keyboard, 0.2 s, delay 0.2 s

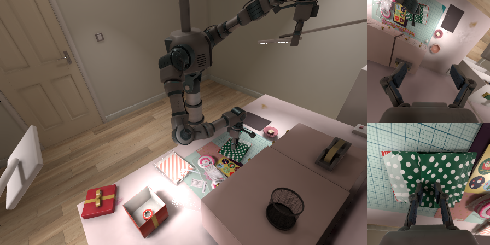R 231 783 784, -1 100 -2, -58 -2 -81, 26. L 435 229 794, 0 100 0, 49 0 87, 96. Base. Camera 817, -5 60 80, 100 9 0

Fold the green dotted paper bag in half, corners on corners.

R> r14 x15
